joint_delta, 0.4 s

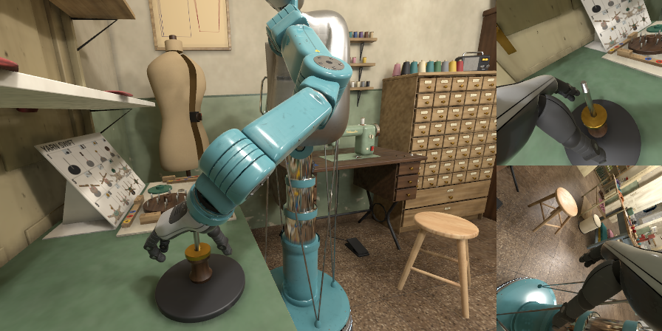R joints -41 30 -11 117 -141 97 12, 2 -254 0, 3 28 -96, -100 -4 -4, 96, tips 15 -12 123, 21 106 124, 4 106 125. L joints -29 48 43 50 104 -70 -58, 174 639 89, 4 -41 -91, -99 -17 3, 96, tips 15 12 123, 24 -106 124, 6 -106 125. Torso joints 458. Base. Camera -15 970 329, 23 -94 -24, -97 -23 -5

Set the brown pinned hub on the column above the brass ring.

R500500500499500500500500t500500500 L339503605723514522667500t500491502i500503501m500503500 B500500500
